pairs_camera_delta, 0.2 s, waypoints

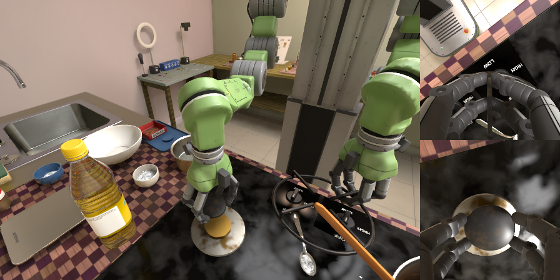R 6 152 463, 6 82 57, 77 -40 50, 55, tips 19 -36 147, 18 35 147, -18 33 146, -18 -34 146. L 323 127 449, 10 82 57, 25 53 -81, 0, tips 19 6 146, 18 -9 146, -18 -5 145, -18 5 146. Base. Camera 444, -5 -83 -56

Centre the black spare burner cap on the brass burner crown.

R: position x=+11 y=+20 z=-15 rotation rx=-0.5 ry=-0.2 rz=+0.4 grip=-15 thumb thumb_x=+0 thumb_y=+9 thumb_z=-2 index index_x=+0 index_y=-13 index_z=-3 middle middle_x=+0 middle_y=-12 middle_z=-3 ring ring_x=+0 ring_y=+12 ring_z=-3 | L: position x=+0 y=-1 z=+0 rotation rx=-0.1 ry=+0.1 rz=-0.3 thumb thumb_x=+0 thumb_y=-23 thumb_z=-14 index index_x=+2 index_y=+33 index_z=-20 middle middle_x=+0 middle_y=+29 middle_z=-19 ring ring_x=+0 ring_y=-30 ring_z=-21 | base forward=+0 left=+0 turn_left=+0.0
